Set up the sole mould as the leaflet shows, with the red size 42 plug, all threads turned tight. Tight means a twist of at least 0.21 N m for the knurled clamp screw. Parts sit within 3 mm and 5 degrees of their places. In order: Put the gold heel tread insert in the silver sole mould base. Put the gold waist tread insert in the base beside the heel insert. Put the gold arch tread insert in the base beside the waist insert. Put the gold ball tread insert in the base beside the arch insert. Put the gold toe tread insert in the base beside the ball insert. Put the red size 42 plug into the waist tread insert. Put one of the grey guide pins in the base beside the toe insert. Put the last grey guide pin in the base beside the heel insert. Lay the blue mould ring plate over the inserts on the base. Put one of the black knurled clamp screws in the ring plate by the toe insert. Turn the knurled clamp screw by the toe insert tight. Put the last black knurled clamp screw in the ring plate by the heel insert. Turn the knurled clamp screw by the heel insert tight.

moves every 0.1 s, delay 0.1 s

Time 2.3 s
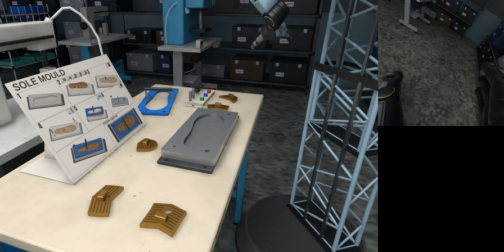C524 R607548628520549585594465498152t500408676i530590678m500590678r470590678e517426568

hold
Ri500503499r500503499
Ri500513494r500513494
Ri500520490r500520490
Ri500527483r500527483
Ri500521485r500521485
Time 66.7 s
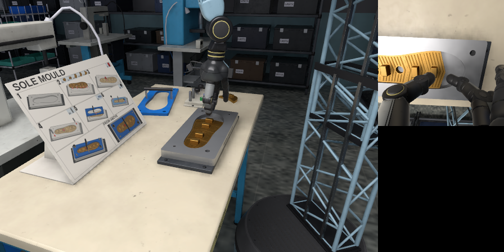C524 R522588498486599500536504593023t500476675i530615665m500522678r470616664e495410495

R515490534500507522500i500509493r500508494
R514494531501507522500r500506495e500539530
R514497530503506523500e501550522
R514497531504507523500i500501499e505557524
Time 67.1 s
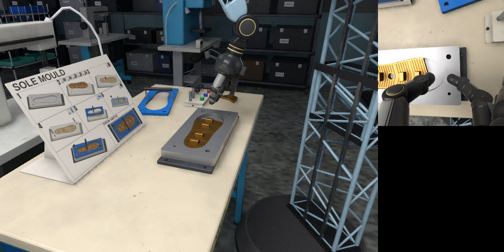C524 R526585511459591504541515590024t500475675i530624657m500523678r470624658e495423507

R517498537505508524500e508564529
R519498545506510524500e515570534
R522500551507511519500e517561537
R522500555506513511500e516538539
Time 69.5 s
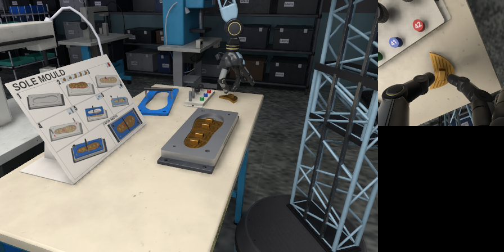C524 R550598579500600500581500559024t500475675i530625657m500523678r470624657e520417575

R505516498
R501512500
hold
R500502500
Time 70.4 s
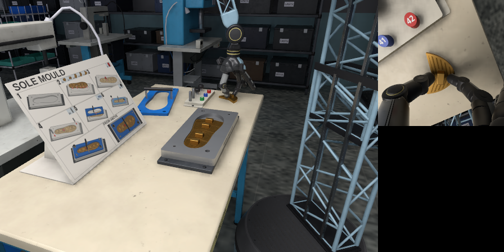C524 R552603579500600500581500559023t500476675i530625657m500522678r470624657e521422575

Rt500504500m500495500
Rt500504500m500495500
Rt500504500m500495500
Rt500504499i500499501m500493498
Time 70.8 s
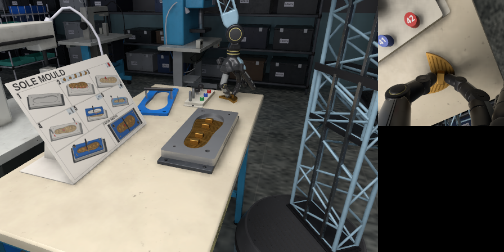C524 R552603579500600500581500559013t500480676i530625657m500517678r470624657e521422575

Rt500515494i500495504m500476489r500496503
Rt500525487i500493506m500462477r500493506
Rt500529485i500493506m500458473r500492506
Rt500529485i500492506m500458473r500492506
R501498500i500492506m500458474r500492506
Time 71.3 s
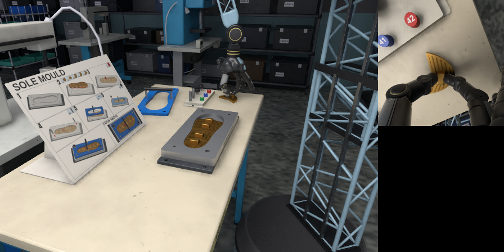C524 R551603579500600500581500559009t500482675i530618663m500514677r470617664e521422575

R501496500t500528486i500492506r500492505
R500488499i500492505r500492505
R498480495i500492505r500492505
R493474483500496499500r500492505e484476478
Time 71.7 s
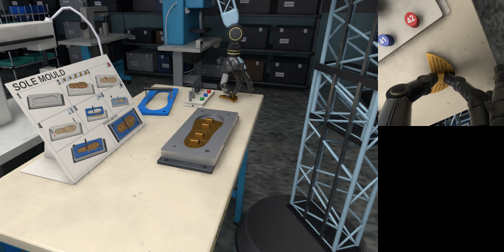C524 R552602579500600500581500559009t500482675i530609669m500515677r470608669e521421575

R488472468500492499500i500494503r500492505
R481475455500489499500
R479480448500489499500
R479487445499488498500i500496502r500499500e469489438
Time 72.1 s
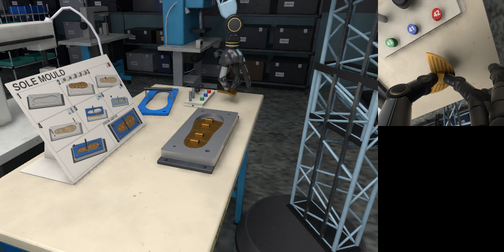C524 R547592568500600500575499566009t500482675i530601674m500515677r470599675e512412562

R478490445499487499500
R478492445499487499500
R479494445499487499500i500497501r500498501
R479496445499487499500e484495437
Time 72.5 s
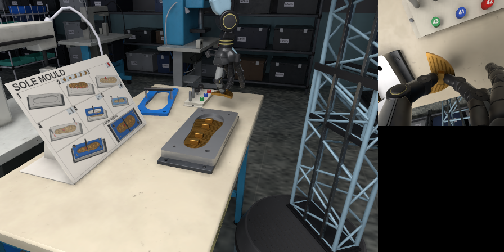C524 R538587543502600500561499579009t500482675i530597675m500515677r470598675e499408531

R478498444499487499500
R478499444499487499500
R478501445499488499500
R480503448499488499500e497499447
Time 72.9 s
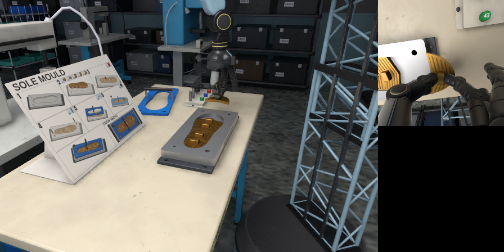C524 R529587521504600499546499589009t500482675i530595676m500515677r470596676e495407507

R481506452499489499500e499503452
R485509463499491500500
R490510477499495500500
R496507491
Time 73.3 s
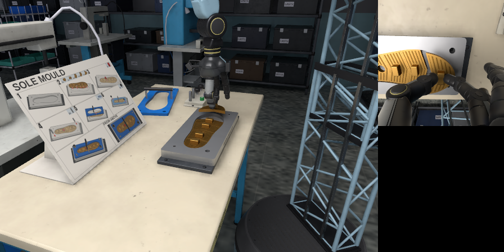C524 R523590503505600499533499594009t500482675i530595676m500515677r470596676e495409492

R499502498499499500500
hold
hold
hold
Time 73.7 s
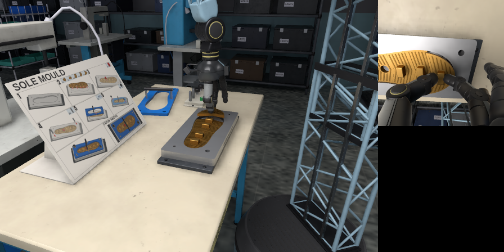C524 R522592502505600498532500595009t500482675i530595676m500515677r470596676e495410492

R500502500
R500504499501500501500
R501505498
R500504499
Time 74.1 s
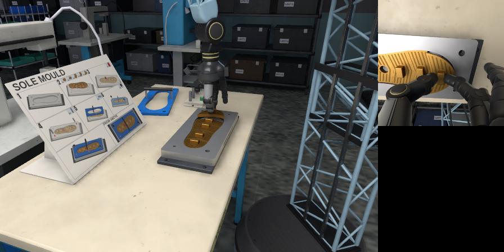C524 R522593502505600499532500595009t500482675i530595676m500515677r470596676e495411490

R499503501
hold
R501500501501500503500
R503501501502500505500
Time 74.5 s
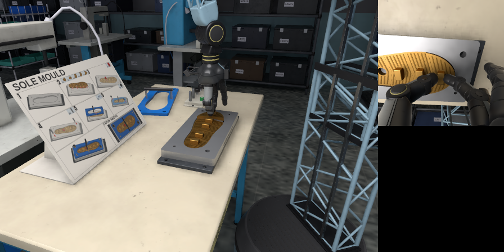C524 R522594502505600499532500595009t500482675i530595676m500515677r470596676e495412490

R503503501502500505500
R501505501
R501505501
R500504500
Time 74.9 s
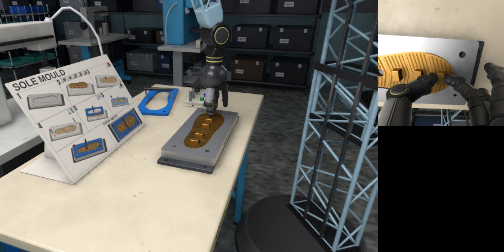C524 R522596502499600501532500595009t500482675i530595676m500514677r470596676e495416483

R500503500
hold
R501500500
hold
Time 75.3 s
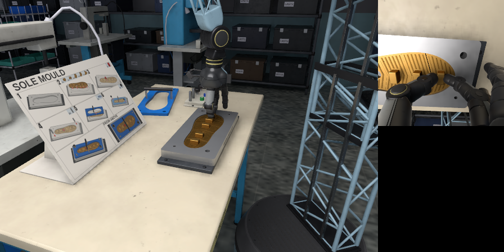C524 R522598502499600501532499595009t500482675i530595676m500515677r470596676e495417483

hold
R500500500t500521490m500467482
R500501500t500507497m500488495
Rt500499500m500500501
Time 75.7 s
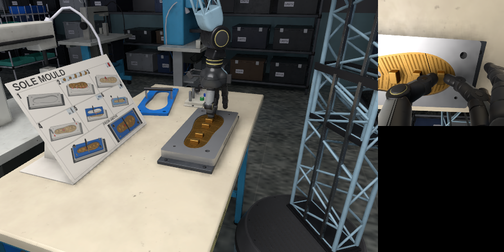C524 R522598502499600501532500595010t500482675i530595676m500515677r470596676e495418483

Rm500501500
Rt500499500
hold
Rt500497500m500502500
Rt500493501i500510495m500507500r500510495
Rt500492501i500519490m500508500r500517490
Rt500491501i500520488m500508500r500516490
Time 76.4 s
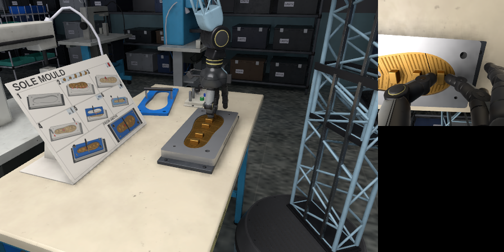C524 R522598502499600501532500595019t500478675i530601674m500520678r470601674e495418483

Rt500492501i500514490m500503500r500515490
Rt500493501i500510492m500500501r500513490
R500500500i500511491r500510492
Rm500499500
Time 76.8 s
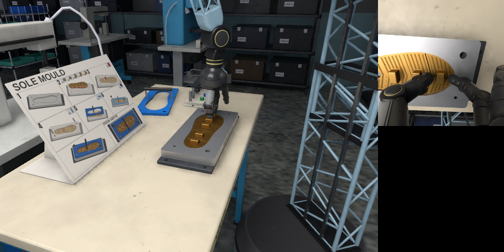C524 R522598502499600501532500595030t500472675i530617663m500525678r470620661e495417483

R500498500t500497501m500499500r500505496
R500487503500498500500m500499500e501489497
R500476509500494502500t500499501
R502471527502483508500t500503500
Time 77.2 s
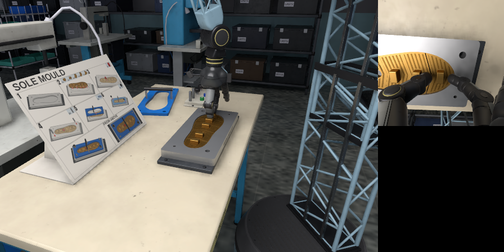C524 R522596503499600501531500595031t500469676i530625657m500524678r470624658e495416483

R503473543504473514500t500505500
R505480550508469517500e507530454
R504487550512470518500t500503500e511550449
R504492549515471517500e515564449
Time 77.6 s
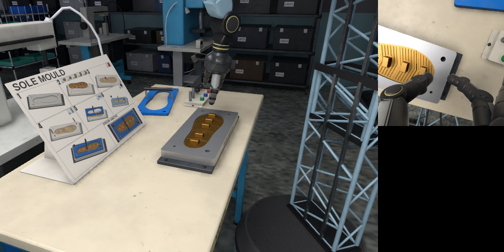C524 R523585519480598504496495600027t500473676i530625657m500523678r470625657e498421468

R503494551518471515500e514564466
R502495554520470512500e508554493
R502497559522469505500e505545507
R502500563522467497500e509546501
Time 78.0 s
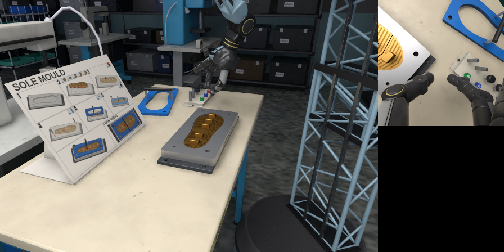C524 R523582540460591513460469586026t500474676i530625657m500523678r470625657e502442463

R501502564518466488500e511545499
R499503562513465481500e508537506
R498506559506468477500e502527521
R498507554501471477500e499522531
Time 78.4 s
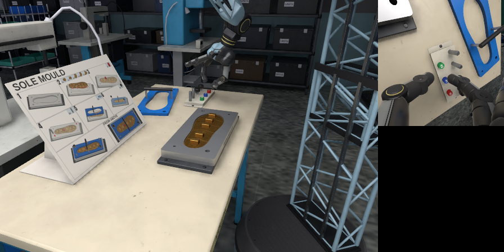C524 R524583561467593516425463554026t500474676i530625657m500523678r470625657e504454464

R499509550498473479500e500524537
R499513547496473482500e502528541
R500517545494474484500e502524549
R501521536495480489500e499512548
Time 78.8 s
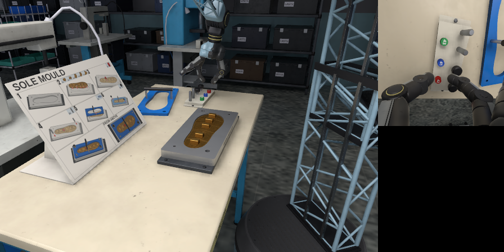C524 R523587581490599506402489519026t500474676i530625657m500523678r470625657e504464478

R500522523497487495500e500507536
R500516510499493499500e501505517
R500507502
R500501500
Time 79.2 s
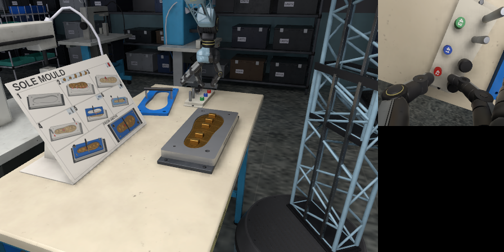C524 R524595592500600499400500497026t500474676i530625657m500523678r470625657e505469494

hold
hold
R504504500501501500500e499498503
R507508500e498496507
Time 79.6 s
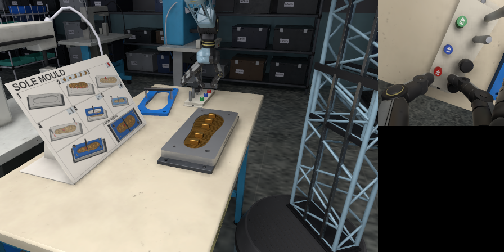C524 R524595592500600500400500497026t500474676i530625657m500523678r470625657e505469494

R506512500e498495511
R503512500e498496511
R500511499
R500510499
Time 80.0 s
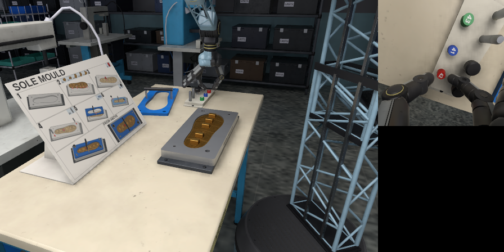C524 R526600592500600500400500498026t500474676i530625657m500523678r470625657e504468498

hold
hold
hold
Rt500502500m500499500
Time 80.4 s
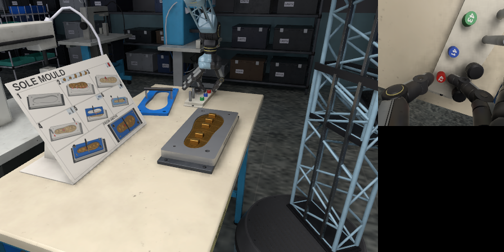C524 R526602592500600501400500498026t500474676i530625657m500523678r470625657e504468498

R500501500t500506500m500495500
hold
Rt500506500m500495500
Rt500502500m500499500
Rt500508496i500498502m500487495r500497503
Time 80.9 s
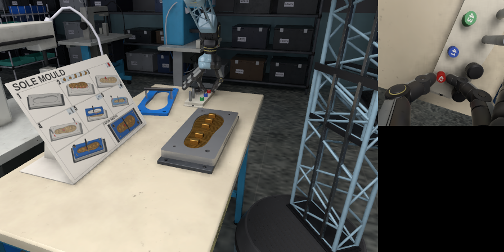C524 R526602592500600501400500498018t500479676i530625657m500520678r470625657e504468498

Rt500516493i500494505m500476489r500493506
Rt500521490i500491507m500469485r500493506
Ri500492506m500471486r500492506
R499498500t500521491i500492506m500471486r500492506
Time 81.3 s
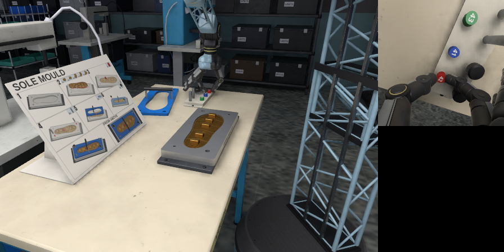C524 R526602592500600501400500498013t500480675i530619662m500517677r470619662e504468498

R499495500i500492505r500492506
R499487500i500492505r500492505
R500479496i500492505r500492505
R499471482i500492505r500492505e493479479
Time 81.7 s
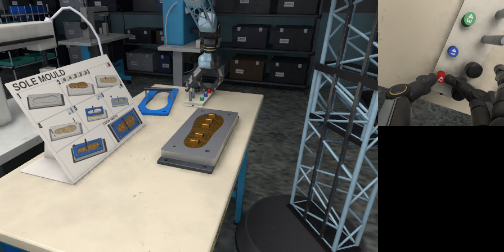C524 R526599592500600501400500498013t500481675i530608669m500517677r470608670e503465497

R497468465i500492505r500492504e493475463
R493471450i500492504e495473450
R493478441e499475445
R493485438r500495502e502474443
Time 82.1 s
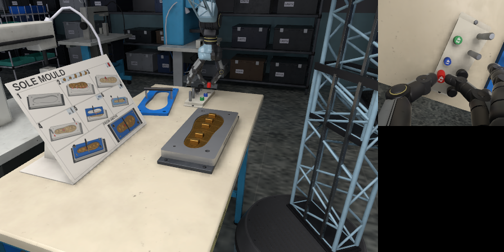C524 R524587577499600501400499498013t500481675i530598675m500517677r470599674e501455479

R493489437i500497501e506476443
R493491436e509475444
R493493436e512476445
R493494436e514475448
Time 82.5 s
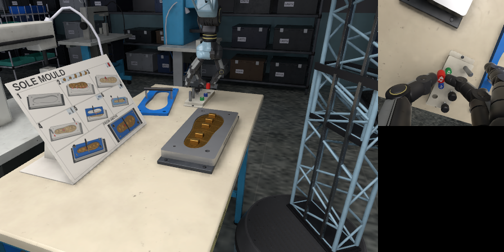C524 R522583555500600501400500498013t500481675i530595676m500517677r470595676e503448461

R492496437e516475450
R492497437e519476451
R493499436
R493500436
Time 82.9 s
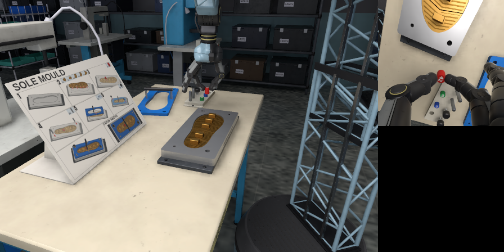C524 R518581527500600501400500498013t500481675i530594676m500517677r470595676e512436436

R492502436e523475458
R492503437e525479460
R493505436e524478464
R493506436e522478470
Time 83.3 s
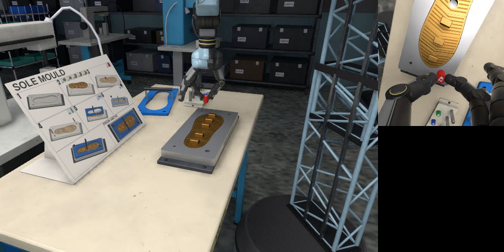C524 R516582504500600501400500498013t500481675i530594676m500517677r470595676e519429424

R492509438500499500500e522483473
R493512440e519487476
R494516445e516492482
R495519460
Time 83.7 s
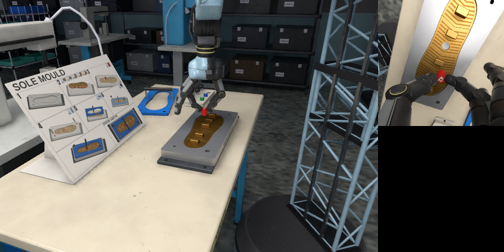C524 R513585479500600501400500497013t500481675i530594676m500517677r470595676e528422413

R496520476500500500500
R498513490
hold
hold
